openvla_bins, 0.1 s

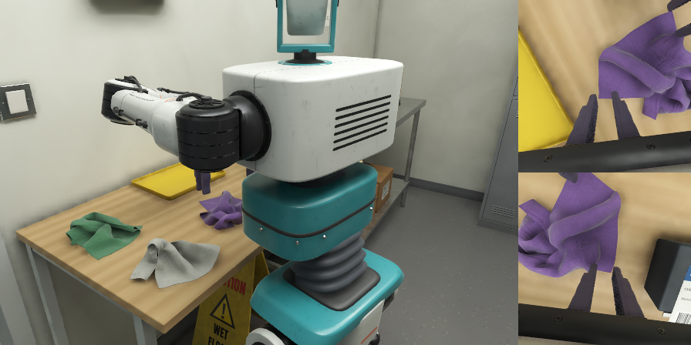R -10 60 1120, 1 92 38, 56 -32 76, 27. L -174 49 1151, 1 92 38, 61 30 -73, 25. Base. Camera 536, -1 -92 -38

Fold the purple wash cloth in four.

128 133 130 129 134 132 48 128 134 129 129 137 131 50 128 128 128
